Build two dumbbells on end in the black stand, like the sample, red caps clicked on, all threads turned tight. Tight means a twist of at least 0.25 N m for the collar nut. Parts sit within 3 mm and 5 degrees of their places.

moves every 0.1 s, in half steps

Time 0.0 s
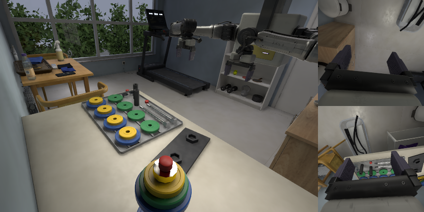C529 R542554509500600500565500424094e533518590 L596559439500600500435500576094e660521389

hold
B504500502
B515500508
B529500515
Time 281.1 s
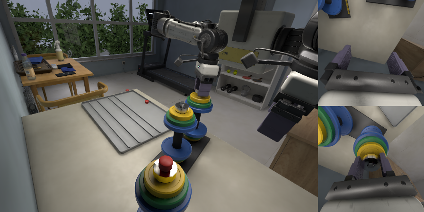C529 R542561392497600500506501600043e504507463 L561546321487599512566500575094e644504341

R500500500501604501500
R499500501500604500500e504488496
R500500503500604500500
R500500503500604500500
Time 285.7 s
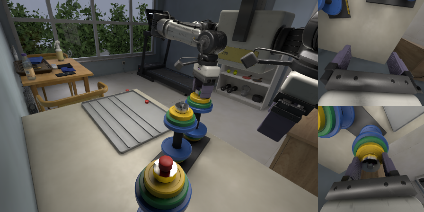C529 R542562392499600500466500594054e503509463 L561546321487599512566500575094e644504341

R500502500500394500500e499504501
R501502499501394499500
R501500499500394500500
R503500500500394500460e500504500
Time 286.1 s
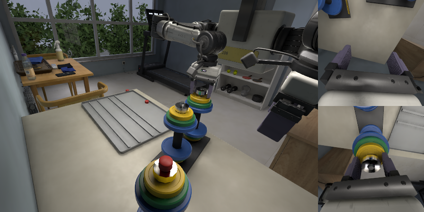C529 R542562392500600499409500541054e503510463 L561546321487599512566500575094e644504341

R501500501500394500460
R500500500500402500460
R500502500500440500500
R500502500500478500460
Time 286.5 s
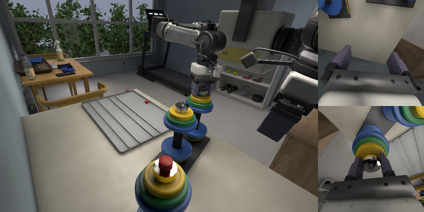C529 R542562392500600499403500477044e503511464 L561546321487598512566500575094e644504341

R501502499500496500490
R501502499500500500490
R501502499500500500490
hold
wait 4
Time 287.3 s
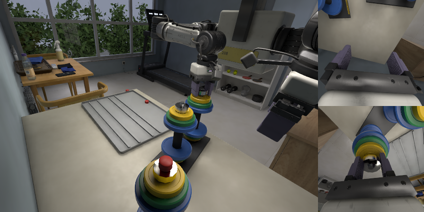C529 R542562392500600500403500475043e503511464 L561546321487599512566500575094e644504341

R503502500500546500500e501492499
R503502500500590500500
R501502499500606500500
R500502500500606500500e501494499
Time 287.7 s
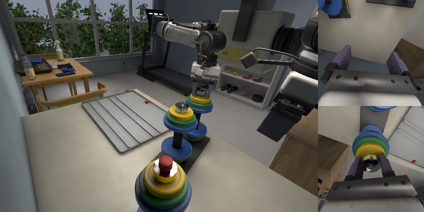C529 R542562392500600499407500536043e503510464 L561546321487599512566500575094e644504341

R500502500500606500500
R500502500501606499500
R500502500501606499500e503490497
R500502500500606500500
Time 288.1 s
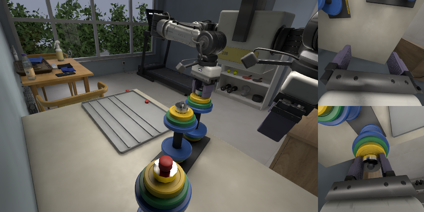C529 R542562392500600500461500592043e503509463 L561546321487599512566500575094e644504341

R500502500500606500500
R500502500500606500500
R500502500501606499500e501496499
R499502501501606499500
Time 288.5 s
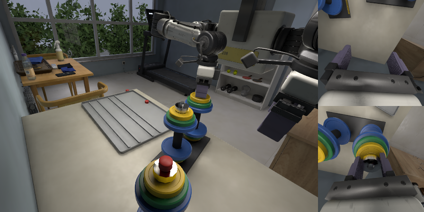C529 R542562392500600500539500592043e504508463 L561546321487599512566500575094e644504341

R500502503501606499500
R500502503501606499500e503490497
R500502503501606499500
R500502503501606499500
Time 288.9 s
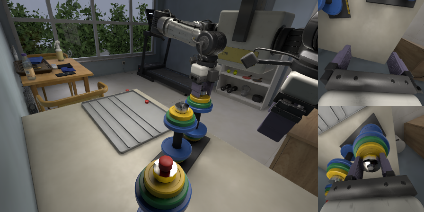C529 R542562392500600500593500537043e504506463 L561546321487599512566500575094e644504341

R501502504501606499500
R503502503501606499500e503490497
R503502503501606499500
R501502501500606497500
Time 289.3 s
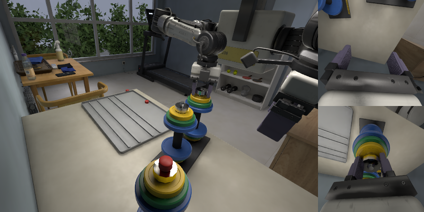C529 R542562392499600500591500459043e504504463 L561546321487599512566500575094e644504341

R501502501500606497500e501488501
R503502503499606499500
R504502502500606500500
R503502500500606500500
